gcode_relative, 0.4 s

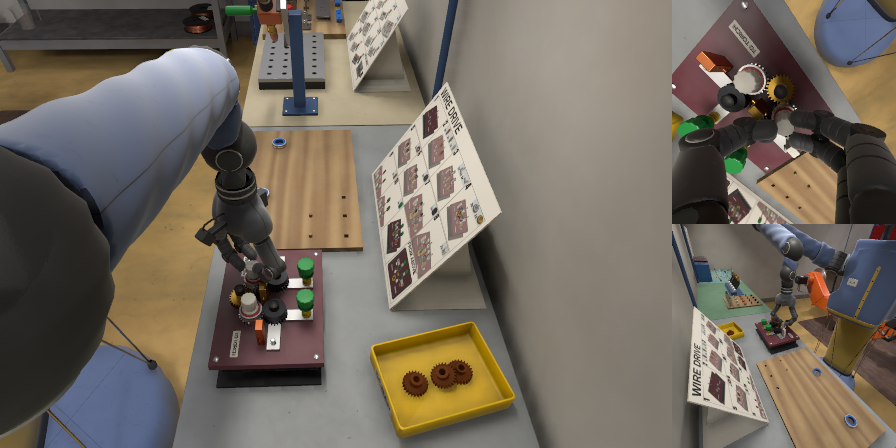R 598 -192 105, 0 0 -100, -54 84 0, 13, tips 0 -19 158, 15 15 159, -15 17 160. Base. Camera 590 -725 730, 21 67 -71, 96 -29 1

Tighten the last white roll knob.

G91 G1 X-0.5 Y-0.1 Z-0.1 A-0.2 B0.1 C-42.0 S0.0
M100 (thumb) 0.0 1.7 -0.6
M100 (index) 0.0 -1.0 -1.0
M100 (middle) 0.0 -1.6 -1.1
